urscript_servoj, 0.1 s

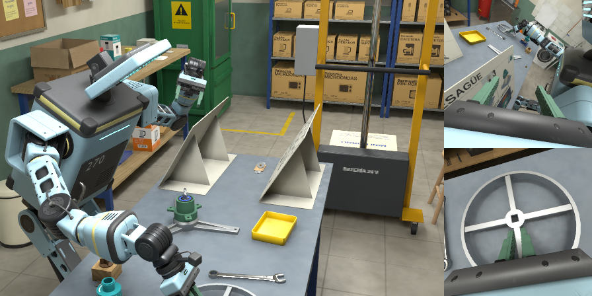R joints 97 41 -52 48 -112 61 -10, 750 -457 29, 57 9 -82, 16 -99 0, 13. L joints 23 63 59 132 -42 89 -2, 282 315 301, 28 -85 -45, -86 -43 28, 77. Torso joints 385. Base. Camera 1242 -1359 847, -41 84 -36, 90 44 0
servoj([1.6976, 0.7092, -0.9159, 0.8316, -1.9501, 1.0625, -0.1794]) # right
rq_move(224) # right
servoj([0.3935, 1.0977, 1.0361, 2.3114, -0.7263, 1.5521, -0.0374]) # left
rq_move(77) # left
set_torso([0.385])
set_base([0.000, 0.000, 0.0000])

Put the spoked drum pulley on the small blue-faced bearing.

servoj([1.7567, 0.7456, -0.9152, 0.9144, -1.9551, 1.1466, -0.1253]) # right
rq_move(255) # right
servoj([0.3934, 1.0959, 1.0378, 2.3120, -0.7259, 1.5537, -0.0368]) # left
set_base([0.000, 0.000, -0.0002])
